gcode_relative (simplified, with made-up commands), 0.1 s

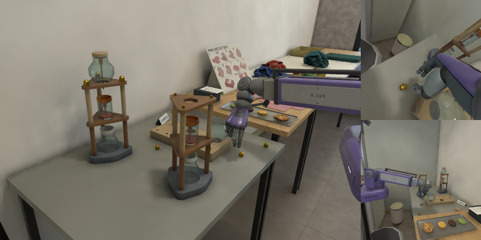R 481 -150 74, 1 1 -100, 9 100 1, 29, tips 15 26 122, 24 69 123, 6 69 123, -8 32 78, -18 32 71. Base. Camera 355 849 587, 32 -86 -40, -93 -36 2

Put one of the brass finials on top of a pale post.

G91 G1 X-3.4 Y-3.5 Z-6.8 A0.0 B-0.1 C1.0 S28.6
